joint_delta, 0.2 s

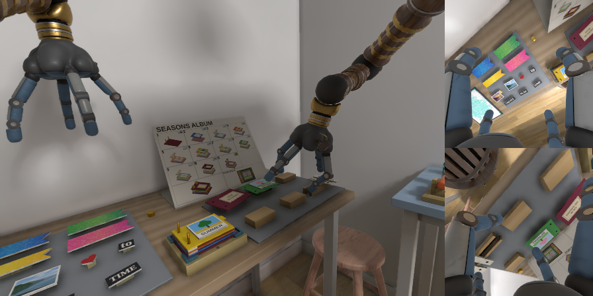R joints 48 70 -131 139 26 -76 107, 411 -78 884, 30 17 -94, 95 -3 30, 98, tips 0 -59 179, 146 0 158, 0 59 179, -146 0 157. L joints 69 60 -66 108 66 -116 124, 623 462 1111, 5 -4 -100, 13 -99 4, 195, tips 0 110 179, 110 0 179, 0 -110 179, -110 0 179. Torso joints 439. Base. Camera 32 482 1125, 79 -58 -19, -60 -80 -8

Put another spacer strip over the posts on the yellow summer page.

R536559502497601540452499t500500500m500500500r499500500 L500500500499500500500500 B500500500
